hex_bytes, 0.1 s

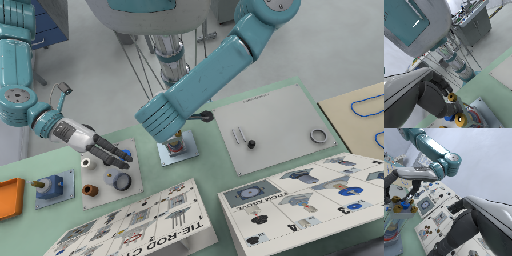R -236 465 169, 46 88 -11, 71 -44 -55, 96, tips 15 -12 123, 21 106 124, 4 106 125. L -107 507 277, 0 100 0, 33 0 -95, 28, tips 15 -25 124, 21 -68 125, 4 -68 125. Base. Camera 669, -9 90 43, 99 10 0

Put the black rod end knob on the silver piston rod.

8008008008008008000008008008008008008008008008007FD800779800800800B76800800800800800800800800800800800800
